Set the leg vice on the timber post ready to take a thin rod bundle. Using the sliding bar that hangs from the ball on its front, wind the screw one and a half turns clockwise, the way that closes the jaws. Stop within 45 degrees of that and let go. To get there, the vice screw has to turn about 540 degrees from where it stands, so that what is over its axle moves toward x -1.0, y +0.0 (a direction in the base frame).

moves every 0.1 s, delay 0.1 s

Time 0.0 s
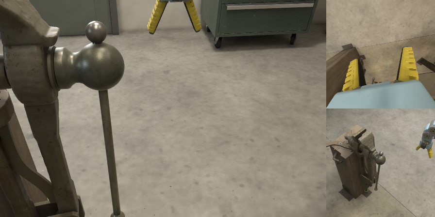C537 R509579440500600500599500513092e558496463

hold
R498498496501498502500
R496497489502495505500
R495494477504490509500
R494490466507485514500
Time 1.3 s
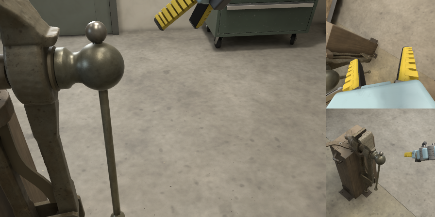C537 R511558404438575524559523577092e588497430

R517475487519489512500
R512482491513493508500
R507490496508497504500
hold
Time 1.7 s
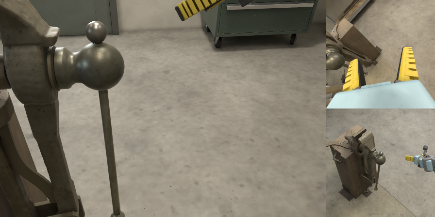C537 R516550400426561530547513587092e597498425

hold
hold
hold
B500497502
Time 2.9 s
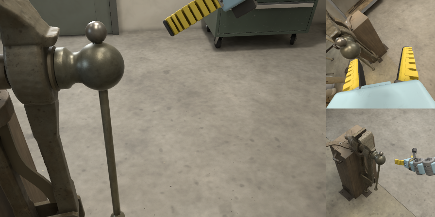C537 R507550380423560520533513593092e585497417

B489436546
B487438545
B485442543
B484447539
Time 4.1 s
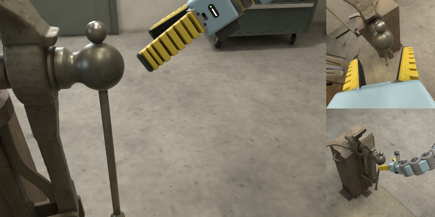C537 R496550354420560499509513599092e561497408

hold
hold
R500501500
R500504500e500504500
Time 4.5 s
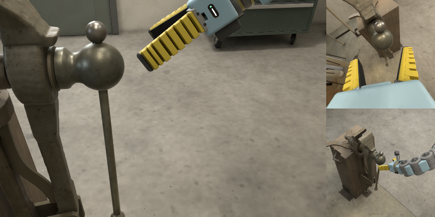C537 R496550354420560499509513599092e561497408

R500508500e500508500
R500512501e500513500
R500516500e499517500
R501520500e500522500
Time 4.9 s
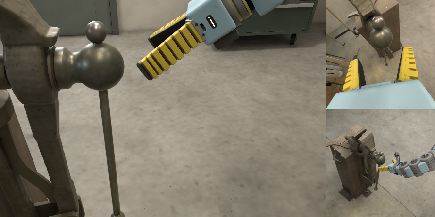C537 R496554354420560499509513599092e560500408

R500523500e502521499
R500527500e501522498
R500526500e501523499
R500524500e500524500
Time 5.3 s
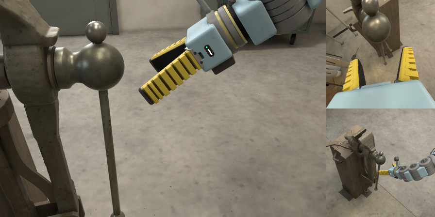C537 R496565354420560500509513599092e561510408

R501521500e500523501
R500523500e500522500
R499523500e500522500
R500522500e500523500
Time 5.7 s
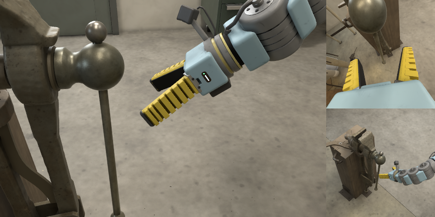C537 R496576354420560500509513599092e561520408

R500522500e500523501
R500522500e500523500
R500522500e500523500
R500522500e500523501
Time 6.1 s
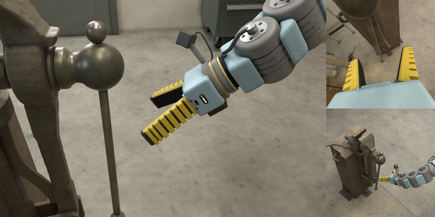C537 R496585354420560499509513599092e561530408

R500522500e500523501
R500521500e500523500
R500522500e500522500
R500522500e500522500
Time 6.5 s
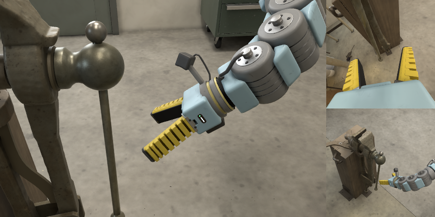C537 R496596354420560499509513599092e561542408

R500522500e500522500
R499522500e500522500
R500522500e500522500
R500522500e500523501
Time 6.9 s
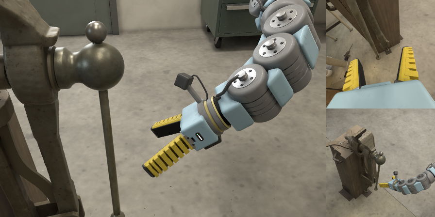C537 R496605354420560499509513599092e561550408

R500522500e500523501
R500520500e500523501
R500517500e499523502
R500513500e499518502
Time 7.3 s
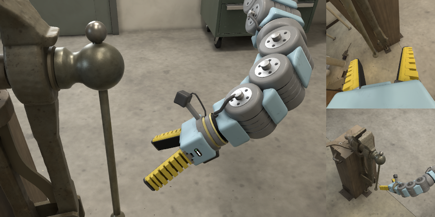C537 R496615354420560499509513599092e561562408

R500507500e500510500
R500503500e501502499
Re499500499
hold
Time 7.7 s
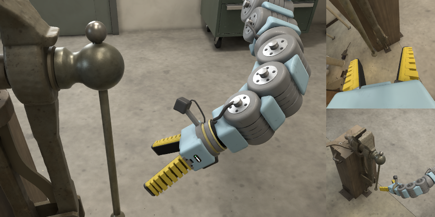C537 R496617354420560499509512599092e560565409

hold
hold
R495497498499497505486
R488493496497493511472
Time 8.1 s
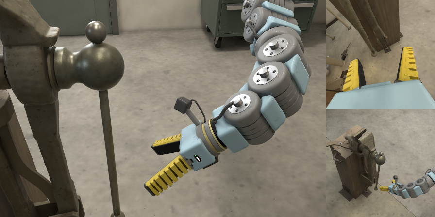C537 R496617354420559499508513599092e560565408

R477489493495487519500
R468485489494483525469
R465488488495485522500
R469495488496490515492e492504497
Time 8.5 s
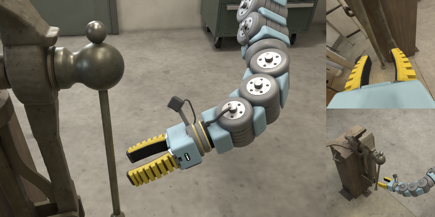C537 R482611350407530477482519597051e558571415

R480499491498494507500
R489501495499497502460
R496503499500499500460
R498502500500500500464
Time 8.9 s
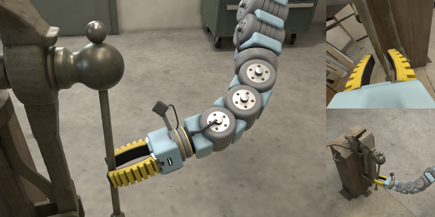C537 R476611347407523472476519595028e556570412

hold
hold
hold
hold
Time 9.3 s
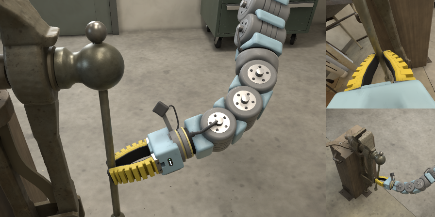C537 R477611347407523472476519595012e557570412

R498496496497500499500
R498490490494500499500
R499478482487500499500
R499466475480500498500
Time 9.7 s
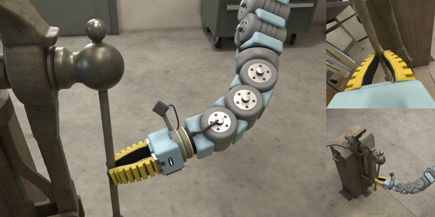C537 R477608343407522469476529593011e556569411

R500455473474500497500
R499447475470500497500
R498445481467501498500
R498443487464501498500
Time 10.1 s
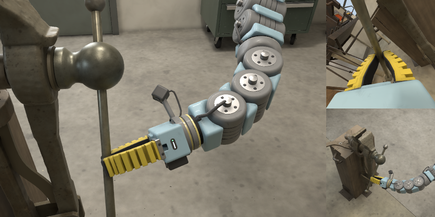C537 R478588333408513462480566572011e554566410

R497443496461501497500
R496445503458501497500
R495449509456501497500
R494455514455501497500
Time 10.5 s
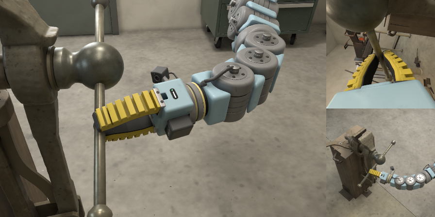C537 R478568332408498460486595528012e552566413

R494461518454501496500
R494467520454501496500
R493471520454501496500
R494474519454501495500
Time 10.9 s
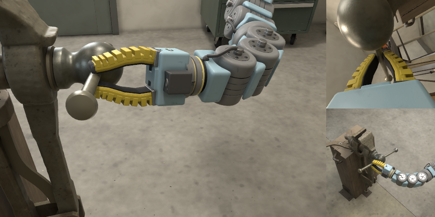C537 R477552340407480469494592460012e551567416

R493476520454501495500
R493479521454501495500
R493483524454501495500
R493488526454501495500
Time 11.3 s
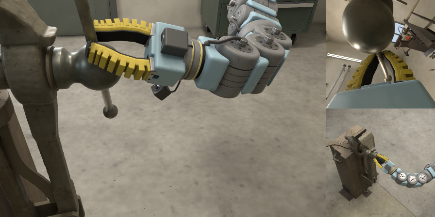C537 R475543351404473489500536407012e553565413

R493493528454501495500
R493497528454501495500
R492503529453501495500
R493507527453501495500
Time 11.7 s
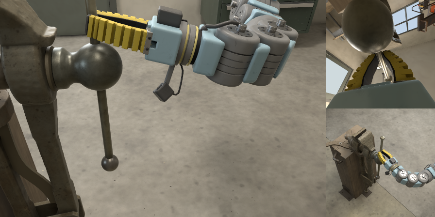C537 R474542362402479505500475403012e553564412

R493513525454501495500e504502502
R493517523454501495500e504503503
R493521519454501495500e500501506
R494523515456501495500e500501506
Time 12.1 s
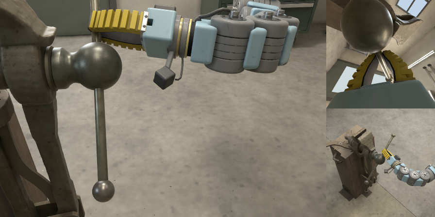C537 R473549371401496515495419441012e555565414

R495522510462501496500
R495518506469501496500
R496513503479500497500
R496508502487500498500
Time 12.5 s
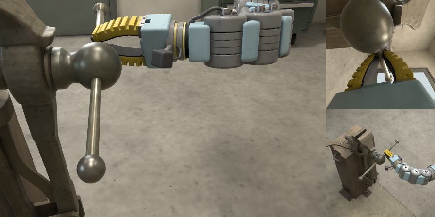C537 R472558375402510514488401490012e556566417

R496504501493500499500
hold
hold
R497501501499500500538
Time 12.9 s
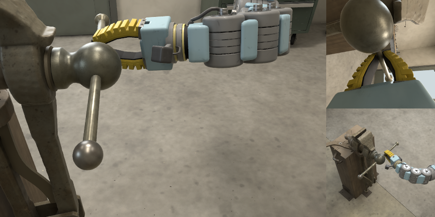C537 R472559375402512514487401498012e556566417

R499501501500500500500
R508501502502500500500
R522500501506499499500
R535500499520496498500
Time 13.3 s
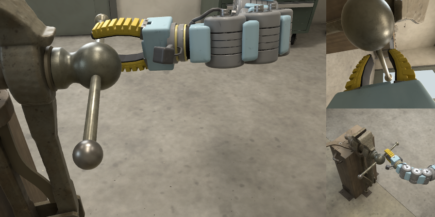C537 R476560375402512513487401494046e559567419

R539500497535493498500
R531501495547492498500
R519500491553491499500
R509499488555491500500e507504502
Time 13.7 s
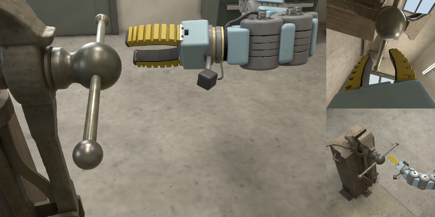C537 R490560373401507507490426433046e567570422

R504499489556492500500
R502499489556493501500
R501499489556494503500
R501500489556495504500
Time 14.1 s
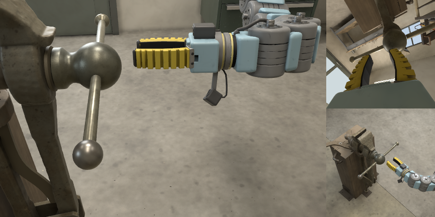C537 R491559368400501500500502400046e567572423

R502500489556495504500
R502499489556496505500e499504503
R501500489556497507500e499504503
R500500489556498508500e498504503
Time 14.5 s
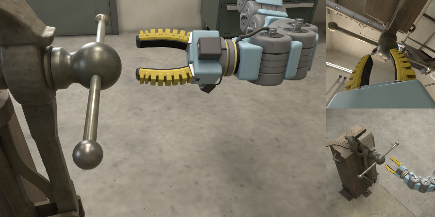C537 R492559363400495492501577436046e566573424

R501500490556498509500
R501500489555499510500
R501500489555500511500
R502499489555501512500
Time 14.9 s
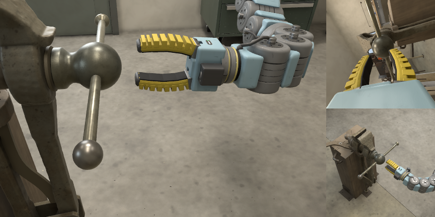C537 R492559358402489484486598515046e564574425

R501499490555502513500
R502500489554503514500
R501500489554504515500e498502500
R502500489554505516500e499502501
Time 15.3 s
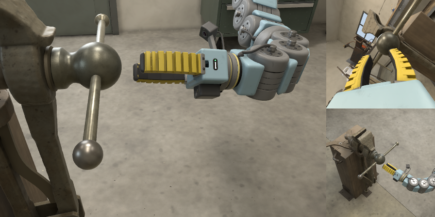C537 R493559354404484478473559576046e562575425

R502500489554505517500e496502502
R501500489553506518500e495502502
R501500490552507519500
R501499489552507520500
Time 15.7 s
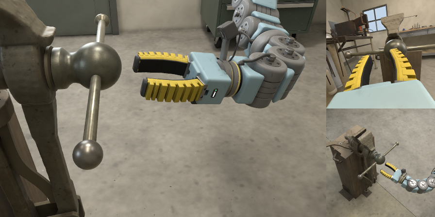C537 R493559349407478471476477595046e561575425

R500499488552508521500
R495500488551509522500
R488500488549510523500
R475499488545510521500
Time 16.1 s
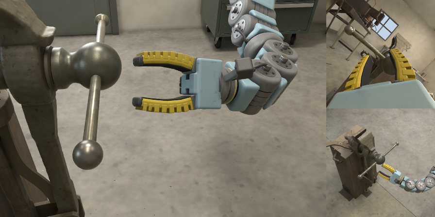C537 R491559343411471464512410543046e556574424

R464499488538509518500
R465499491524505512500
R473501496511502505460
R486502499503500500460
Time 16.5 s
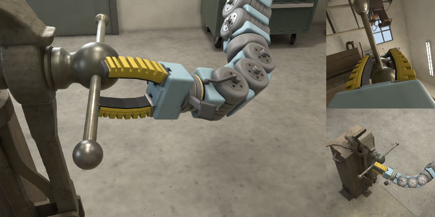C537 R477559339414468460533406504046e549570420

R495501499500499499460
R499499499500499499465
R500499500500500500500
hold
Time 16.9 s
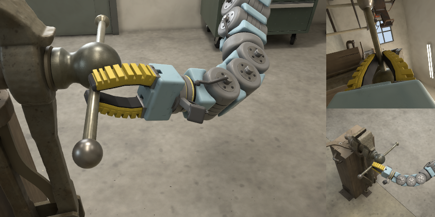C537 R476559339414469459532405504012e548570420

R499498499
hold
hold
hold
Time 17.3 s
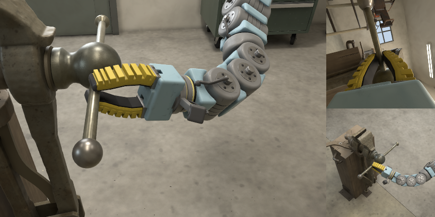C537 R476559339414469459532405504012e549569419

R499497499
R498496498
hold
hold
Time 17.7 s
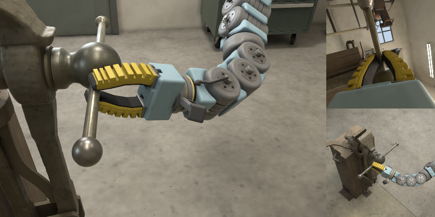C537 R476559339414469460532405504012e549569419

hold
R498494499495500500500
R498490499489500499500
R498484501479501498500e509494482
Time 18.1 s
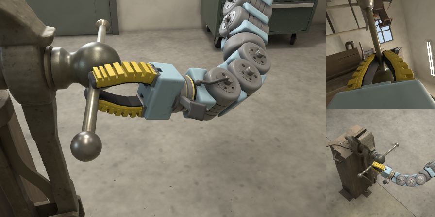C537 R476558339414467461531406510012e549569418

R497478504469501497500e511490472
R496475508461501496500
R496474512456500495500
R496477517454500495500
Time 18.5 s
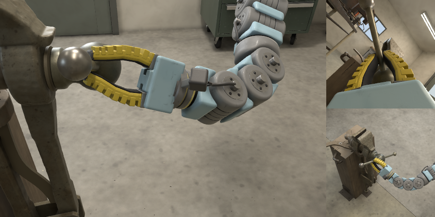C537 R475548344411458485525426562012e555563405

R495480522454501495500
R495484525453501494500
R494489527453501495500
R494495529454501495500
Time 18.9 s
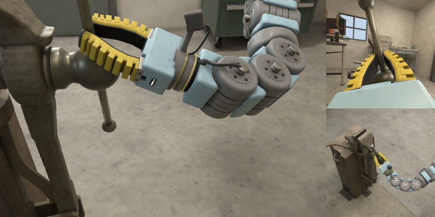C537 R474541354407466514521484597012e556556397

R494501529454500495500
R494507529453501495500
R494511528453501494500
R494516524453500494500
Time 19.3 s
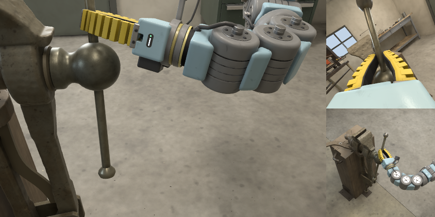C537 R472544366405492530523549584012e556555399

R495520522453501495500
R495525517453501495500
R496528513453501495500e502507520
R496530511453500495500e505510523
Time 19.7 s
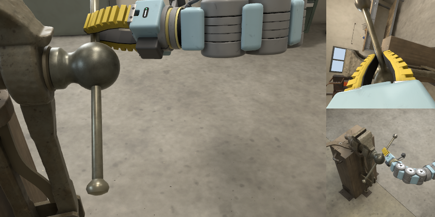C537 R471552373406518527528587539012e555556404

R497533509453500494500
R497536507453500494500
R498540505453500494500
R498544500454500495500
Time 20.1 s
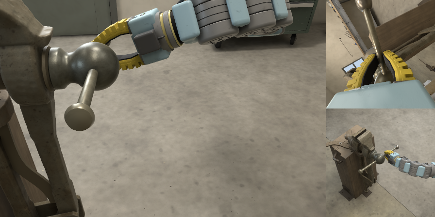C537 R471568377409541503537586465012e558563420

R499548494455500495500e510524537
R500549485457499495500e509524532
R501547478459498495500e505523526
R501541474466499496500e501519516
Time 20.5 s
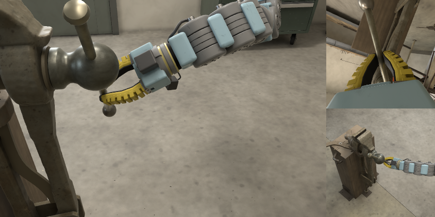C537 R471587373411541479541550424012e560571430

R502534471471499497500e496516507
R502528468474498497500e492513503
R502525468478498497500
R502522469481498497500
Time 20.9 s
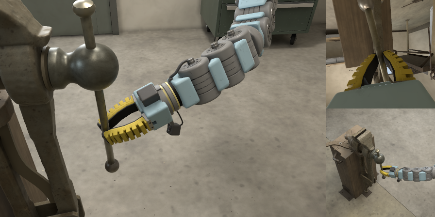C537 R472603360413531462542507410012e556580434

R502519469482498497500
R502515469484498497500
R502510475489498498500
R501505483493499498500
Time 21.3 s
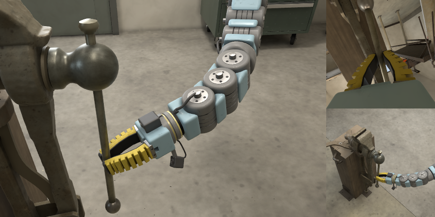C537 R474610349414524455543486411012e552581430

R500501491
R499500495499499500500
hold
hold
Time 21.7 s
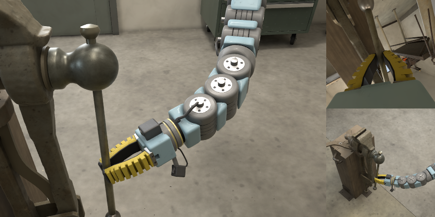C537 R474611346415523453544481412011e550581427

R499499500501500500540
R500499500501500500540
R506501502500500500540
R513500507500500500527
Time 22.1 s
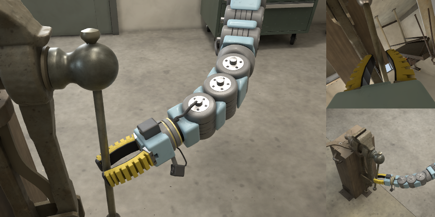C537 R474610346415523453543481412052e551581428

R521496512
R528492514
R532493516
R531493517500500501500e529505519
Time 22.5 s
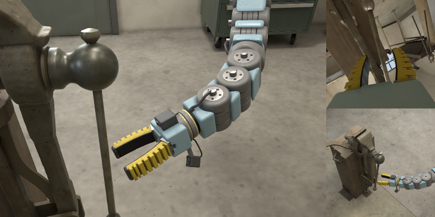C537 R484608351415524453544481412060e558583434

R523494513e523503514
R514496508
R506497503
hold
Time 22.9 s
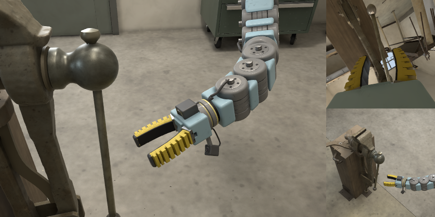C537 R493606357415523453544482412060e568585441

hold
hold
hold
R500501501
